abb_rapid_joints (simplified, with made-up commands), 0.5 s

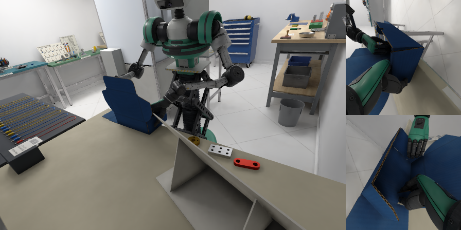R joints 30 23 -26 88 55 -70 -57, 531 -110 818, 21 -4 -98, 25 97 2, 0, tips 14 39 124, 22 51 124, 5 51 123, -12 49 120, -27 51 109. L joints 25 35 -34 102 49 -50 -79, 541 114 839, 71 8 -70, 4 99 15, 12, tips 19 -48 120, 21 -77 125, 4 -73 124, -13 -70 122, -28 -74 109. Torso joints 283. Base. Camera 1091 648 1333, -69 -52 -51, -54 83 -11
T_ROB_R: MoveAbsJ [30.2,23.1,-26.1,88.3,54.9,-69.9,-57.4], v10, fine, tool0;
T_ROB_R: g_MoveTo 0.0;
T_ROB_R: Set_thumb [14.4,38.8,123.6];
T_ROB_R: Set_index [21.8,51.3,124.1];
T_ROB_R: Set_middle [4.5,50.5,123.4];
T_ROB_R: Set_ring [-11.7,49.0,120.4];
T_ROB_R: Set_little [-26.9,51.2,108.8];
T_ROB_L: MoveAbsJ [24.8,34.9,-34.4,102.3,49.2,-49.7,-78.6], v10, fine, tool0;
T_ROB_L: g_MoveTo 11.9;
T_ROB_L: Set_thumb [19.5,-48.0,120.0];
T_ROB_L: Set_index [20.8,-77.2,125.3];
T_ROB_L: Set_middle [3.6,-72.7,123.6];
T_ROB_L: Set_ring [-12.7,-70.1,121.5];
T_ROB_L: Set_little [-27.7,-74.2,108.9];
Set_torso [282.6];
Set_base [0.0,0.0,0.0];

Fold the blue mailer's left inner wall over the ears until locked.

T_ROB_R: MoveAbsJ [30.0,22.7,-26.9,86.2,54.5,-69.2,-58.5], v30, fine, tool0;
T_ROB_R: Set_thumb [18.4,68.9,109.0];
T_ROB_R: Set_index [19.9,37.8,118.0];
T_ROB_R: Set_middle [4.7,45.9,120.9];
T_ROB_R: Set_ring [-11.5,47.4,119.6];
T_ROB_R: Set_little [-27.5,51.1,108.8];
T_ROB_L: MoveAbsJ [24.9,35.6,-34.0,101.9,50.1,-49.7,-79.3], v20, fine, tool0;
T_ROB_L: g_MoveTo 0.0;
T_ROB_L: Set_thumb [20.4,-61.4,113.0];
T_ROB_L: Set_index [20.2,-61.4,122.1];
T_ROB_L: Set_middle [4.2,-60.2,119.5];
T_ROB_L: Set_ring [-12.7,-67.7,120.6];
T_ROB_L: Set_little [-27.7,-73.4,108.9];
